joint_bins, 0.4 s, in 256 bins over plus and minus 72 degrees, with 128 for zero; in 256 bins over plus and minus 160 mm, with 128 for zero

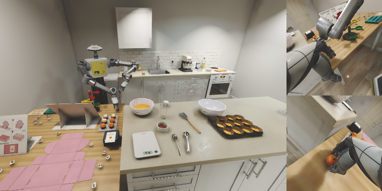R joints 74 18 -99 61 45 -56 98, 799 -35 26, 0 0 -100, 97 -25 0, 36, tips 14 23 134, 26 75 135, 7 75 135, -11 44 69. L joints 64 63 -76 114 88 -36 16, 586 133 152, -24 -21 -95, -64 77 0, 73, tips 11 -6 134, 26 -95 135, 7 -95 135, -11 -43 71. Torso joints 772. Base. Camera 2029 -486 779, -75 51 -41, 57 82 -1

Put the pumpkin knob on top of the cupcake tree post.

138 147 131 155 131 129 116 50 128 130 127 128 125 127 128 126 127 128 128 124 128 128 128 128 128 128 128 181 128 128 128 128 128 128 128 128 128 128 128 128 129 128 128 128
